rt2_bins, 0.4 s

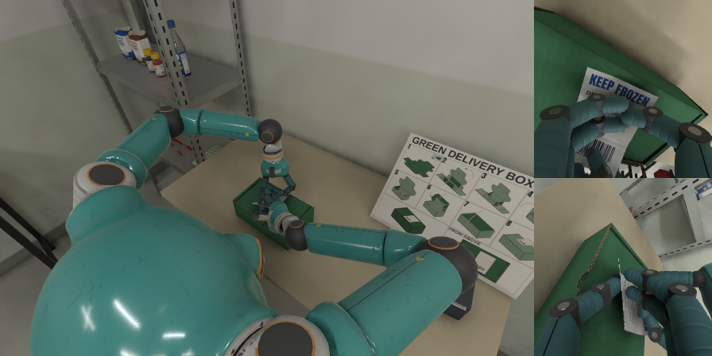R 377 142 895, 31 85 -43, 54 21 81, 2, tips 0 -9 145, 12 10 146, -12 10 146. L 451 140 876, -9 -16 -98, 48 -87 10, 0, tips 0 7 128, 12 -3 130, -12 -3 130. Base. Camera -11 -289 1573, 50 52 -70, 66 -74 -7

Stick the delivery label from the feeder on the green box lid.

0 129 130 127 116 137 135 212 128 120 129 128 131 129 128 130 128 126 124 117 128 128 128 255 128 128 128 128 128 128 128 128 128 128 128 128
